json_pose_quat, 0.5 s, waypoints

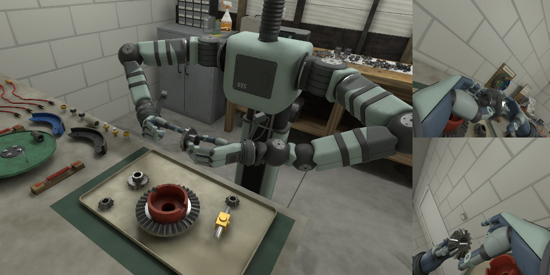R 483 -62 206, 1 100 -1, 94 -1 34, 55, tips 13 -7 104, 13 84 105, 5 37 63, -8 33 55. L 481 14 208, 1 -100 0, -100 -1 0, 27, tips 13 -19 104, 18 -59 105, 4 -58 105, -10 -52 102. Base. Camera 916 317 572, -71 -44 -55, -55 83 5
{"right": {"position": [0.483, -0.062, 0.206], "rotation": [0.402, -0.412, -0.578, -0.578], "gripper": 0.055, "thumb": [0.013, -0.007, 0.104], "index": [0.013, 0.084, 0.105], "middle": [0.005, 0.037, 0.063], "ring": [-0.008, 0.033, 0.055]}, "left": {"position": [0.481, 0.014, 0.208], "rotation": [0.498, 0.504, -0.497, 0.502], "gripper": 0.027, "thumb": [0.013, -0.019, 0.104], "index": [0.018, -0.059, 0.105], "middle": [0.004, -0.058, 0.105], "ring": [-0.010, -0.052, 0.102]}, "base": [0.000, 0.000, 0.000]}

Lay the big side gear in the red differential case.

{"right": {"position": [0.481, -0.019, 0.204], "rotation": [0.439, -0.373, -0.535, -0.618], "thumb": [0.013, -0.006, 0.104], "index": [0.013, 0.086, 0.105], "middle": [0.004, 0.037, 0.062]}, "left": {"position": [0.481, 0.014, 0.209], "rotation": [0.498, 0.503, -0.497, 0.502], "gripper": 0.012, "thumb": [0.016, -0.040, 0.098], "index": [0.017, -0.045, 0.102], "middle": [0.003, -0.052, 0.103], "ring": [-0.010, -0.053, 0.102]}}
